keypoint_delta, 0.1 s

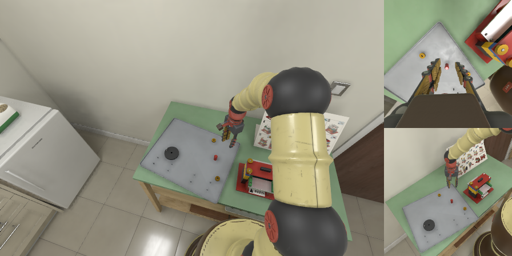R 201 803 535, 0 100 -1, 45 -1 -89, 41. Base. Camera 974, 0 79 62, 100 0 0

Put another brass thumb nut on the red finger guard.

R490511518491499497509499508 B500500500
